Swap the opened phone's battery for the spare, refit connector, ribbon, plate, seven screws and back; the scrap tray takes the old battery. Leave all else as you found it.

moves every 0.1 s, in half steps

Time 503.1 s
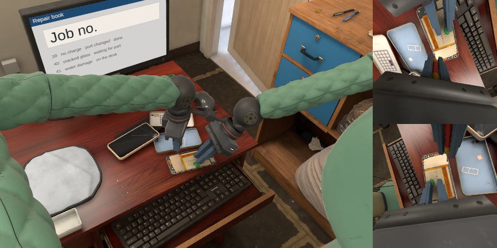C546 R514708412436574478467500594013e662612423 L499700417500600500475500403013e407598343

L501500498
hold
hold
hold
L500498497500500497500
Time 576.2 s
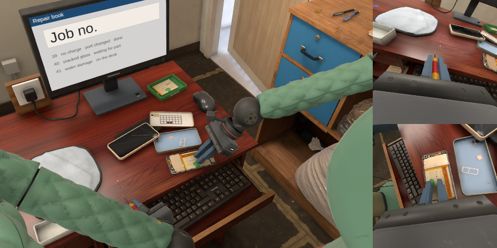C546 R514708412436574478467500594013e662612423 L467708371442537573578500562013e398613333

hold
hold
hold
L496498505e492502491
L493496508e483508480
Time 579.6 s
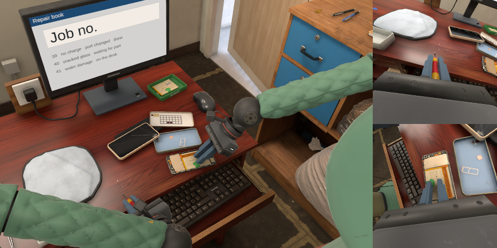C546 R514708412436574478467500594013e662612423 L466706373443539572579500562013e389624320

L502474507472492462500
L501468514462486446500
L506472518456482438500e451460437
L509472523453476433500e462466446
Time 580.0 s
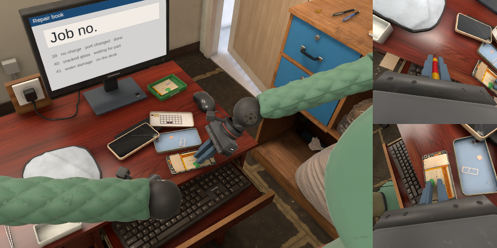C546 R514708412436574478467500594013e662612423 L467701376456572553571491570013e380617308

L511476528452468433500e476482461
L512478529451458434500e487500475
L518482531456440441500e503518500
L527486536461422448500e514538515
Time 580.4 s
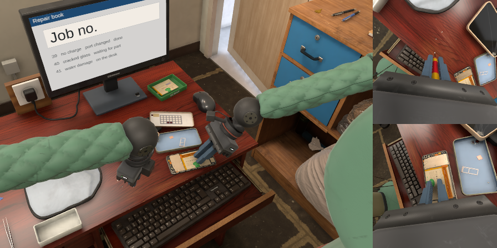C546 R514708412436574478467500594013e662612423 L470696383491599510532493595013e377616303

L538490533475408465500e523546528
L545492528490398484500e528544535
L549494523498396496500e533538542
L552494526500390500500e536538544
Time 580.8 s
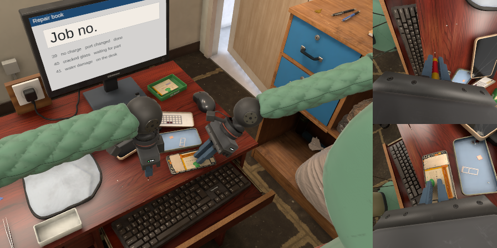C546 R514708412436574478467500594013e663612423 L480695390500600500459500591013e382624309

L552496526500390500500e539540544
L552496526502392501500e540540542
L549500523500394500500e541544538
L549500523501392498500e542548534
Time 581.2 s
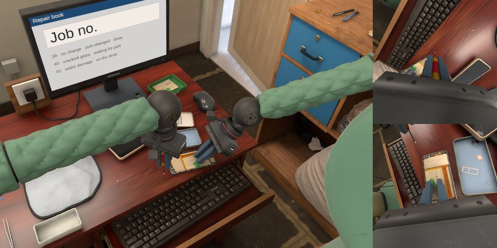C546 R514708412436574478467500594013e662612423 L491695396500600500406500534013e390632318

L545502521501390498500e542548531
L541502520502392501500
L537504519500390500500
L534504516500394500500
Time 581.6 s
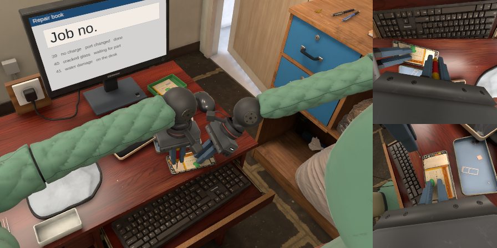C546 R514708412436574478467500594013e662612423 L499696400500600500410500457013e398642324

L526506512500390500500e538552511
L522508508502388501500e534550506
L513508506503404500500e527544499
L507508504501426498500e520536499
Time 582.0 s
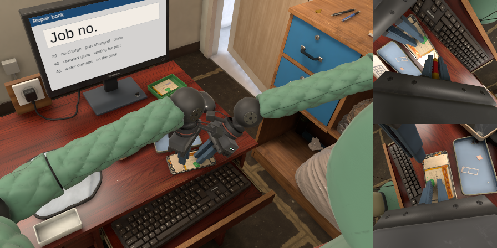C546 R514708412436574478467500594013e662612423 L503697403500600500456500410013e405652325

L501504498500456500500e513524498
L500500497
hold
hold
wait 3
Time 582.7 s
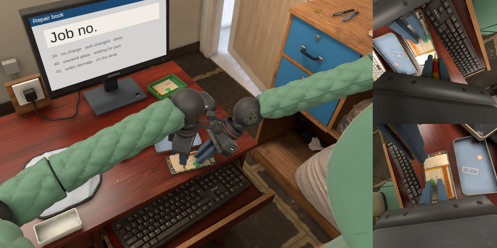C546 R514708412436574478467500594013e662612423 L504698403500600500474500403013e406655324

Le500494506
Le492470512
Le486446519
Le485432524
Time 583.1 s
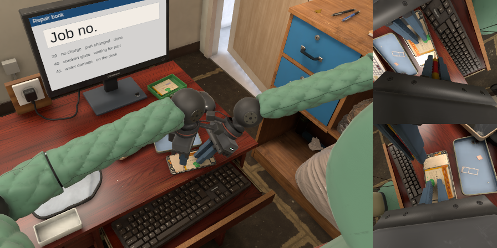C546 R514708412436574478467500594013e662612423 L504698403499600500474500403013e404649326

Le485430524
Le489430525
Le492428525
Le496432523
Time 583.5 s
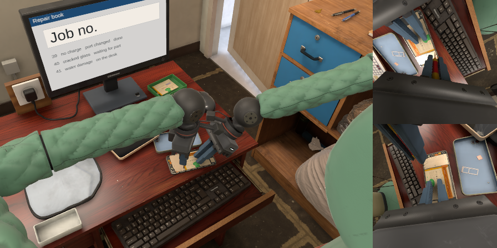C546 R514708412436574478467500594013e662612423 L504699403499600500474500403013e401633331

Le499432523
Le502432523
Le508430525
Le510430525
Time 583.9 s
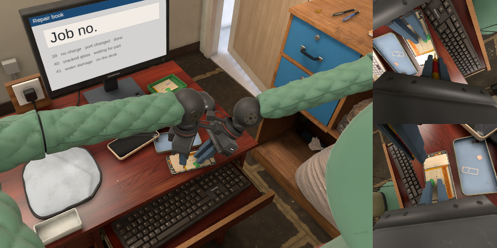C546 R514708412436574478467500594013e662612423 L503699403499600500474500403013e400618335

Le513432525
Le511440520
hold
hold
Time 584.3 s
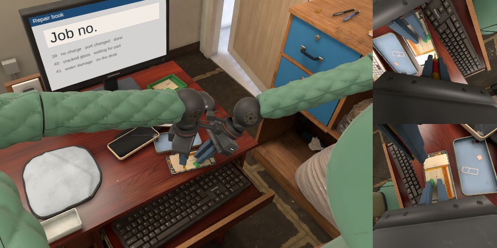C546 R514708412436574478467500594013e662612423 L503698403499600500474500403013e402606338

hold
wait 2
L500500500
L500502500
L498502499
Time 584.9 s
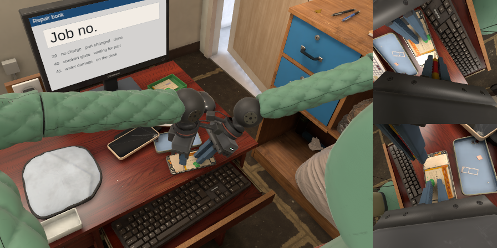C546 R514708412436574478467500594013e662612423 L503699403500600500474500403013e402606338

hold
L500500497
hold
L501500498
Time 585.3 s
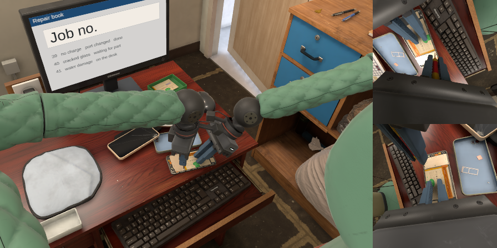C546 R514708412436574478467500594013e662612423 L503699403500600500474500403013e402606338

hold
L500500497
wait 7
L498502499
L498502499502498501500
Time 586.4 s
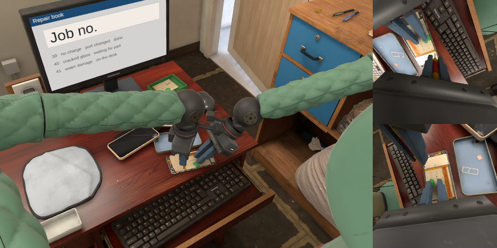C546 R514708412436574478467500594013e662612423 L503700403500600500474500403013e402607338

hold
hold
hold
L498500499
L498496499501500498500
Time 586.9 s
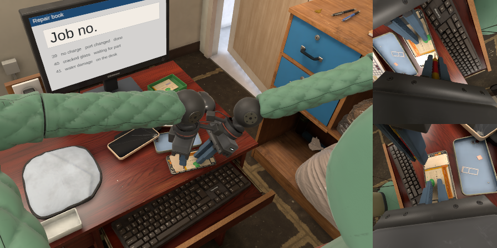C546 R514708412436574478467500594013e662612423 L503700403499600500475500403013e402606339

L500498497
L500498497500500500500
L500500497
hold
hold
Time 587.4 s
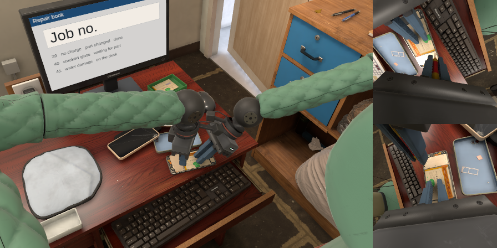C546 R514708412436574478467500594013e662612423 L503700403499600501475500403013e402607338

hold
hold
L500502497500546500500e511496509
L500504497500592500500
L500506497500614500500e508484509
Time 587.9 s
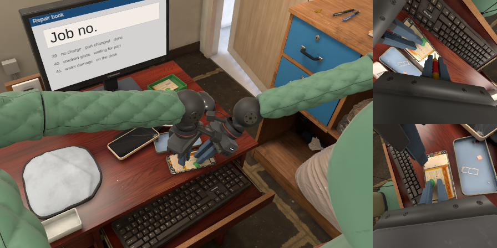C546 R514708412436574478467500594013e662612423 L503700403500600501438501422013e402605339

L500506497500614500500
L498504499499614502500e508486509
Re486500507 L498504499499612502500
L498504499502616501500
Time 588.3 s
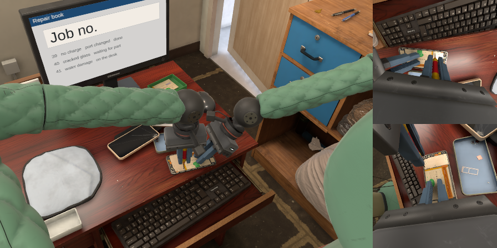C546 R514708412436574478467500594013e662613423 L504700403500600500400500492013e403600340

L500506497502614501500
L498504496502614501500e509496508
L497504497500612500500
L497504497500614500500e508490509
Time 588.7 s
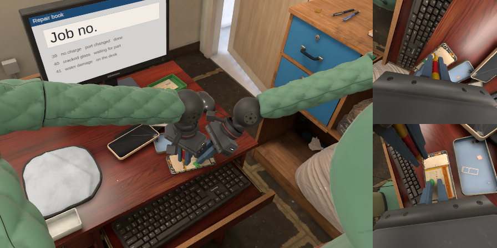C546 R514708412436574478467500594013e662611424 L504700403501600501420501560013e404597341

L497504497502614501500
L497504497503614503500e511492509
L497504497502616501500
L497504500502614501500e512492510
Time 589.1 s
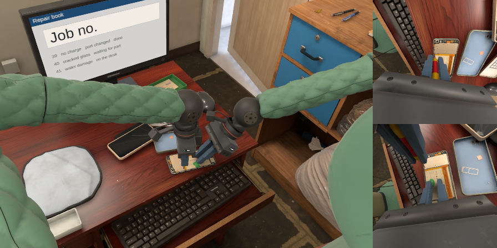C546 R514708412436574478467500594013e662612424 L504700403502600500500500600013e405594341

L497504500502612501500
L498504499502614501500
L498504499502614501500e511498509
L498504499503614500500
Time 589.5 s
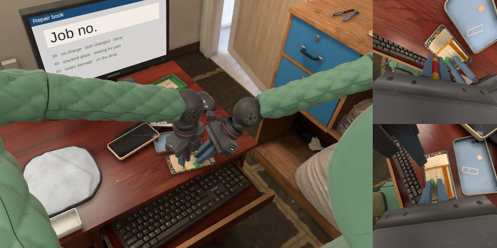C546 R514708412436574478467500594013e662612424 L504700403501600499574500568013e406592343

L498504499503614500500e508494507
L498504499503612500500
L498504499502614501500
L498504499502606501500e508502507
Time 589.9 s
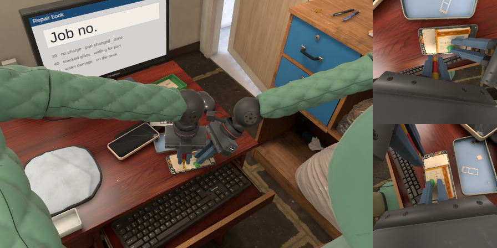C546 R514708412436574478467500594013e662612424 L504700403500600499600500492013e407589343

L498504499501570498500
L498504499501528498500
hold
hold
L500498500
